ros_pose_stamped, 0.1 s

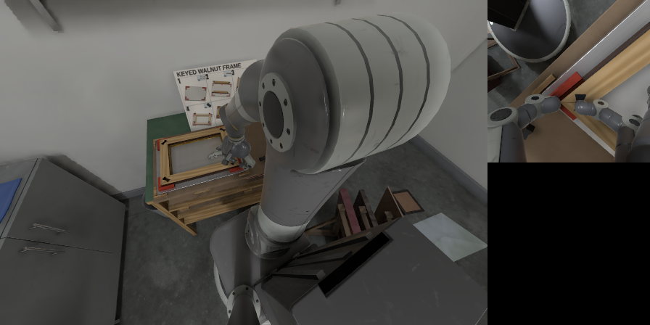R 384 -53 48, 2 0 -100, 84 55 1, 20, tips 0 -25 158, 30 124 157, 0 19 153, -30 118 163. Base. Head -29 56. Camera 16 122 664, 49 -28 -83, -49 -87 0
pose: {position: {x: 0.3836, y: -0.0526, z: 0.0479}, orientation: {x: 0.476, y: 0.879, z: 0.004, w: 0.007}}
gripper: {position: 0.0205}
thumb: {thumb_x: 0.0000, thumb_y: -0.0248, thumb_z: 0.1582}
index: {index_x: 0.0303, index_y: 0.1238, index_z: 0.1571}
middle: {middle_x: 0.0000, middle_y: 0.0190, middle_z: 0.1533}
ring: {ring_x: -0.0303, ring_y: 0.1177, ring_z: 0.1630}
base: {forward: 0.0000, left: 0.0000, turn_left: 0.000}
head: {pan: -0.511, tilt: 0.971}

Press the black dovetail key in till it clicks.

pose: {position: {x: 0.3805, y: -0.0536, z: 0.0354}, orientation: {x: 0.476, y: 0.879, z: -0.001, w: 0.001}}
gripper: {position: 0.0258}
thumb: {thumb_x: 0.0000, thumb_y: -0.0247, thumb_z: 0.1582}
index: {index_x: 0.0303, index_y: 0.1243, index_z: 0.1564}
middle: {middle_x: 0.0000, middle_y: 0.0250, middle_z: 0.1613}
ring: {ring_x: -0.0303, ring_y: 0.1243, ring_z: 0.1566}
base: {forward: -0.0001, left: 0.0000, turn_left: 0.000}
head: {pan: -0.510, tilt: 0.969}
